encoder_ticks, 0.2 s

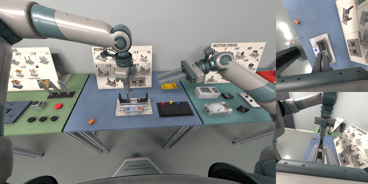R joints 53 63 -42 123 128 -55 -45, 479 -139 226, 0 94 -34, 100 0 0, 28. L joints 114 21 -102 116 109 -78 -11, 480 31 157, 0 0 -100, 98 -20 0, 5. Torso joints 650. Base. Camera 134 -6 524, 67 -4 -74, -6 -100 0
2646,2764,1574,3451,3507,1425,1538,28,3348,2287,885,3369,3291,1163,1925,5,650,0,0,2048

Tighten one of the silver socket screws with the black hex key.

2647,2764,1574,3451,3507,1425,1538,28,3313,2295,928,3373,3271,1123,1572,4,650,0,0,2048
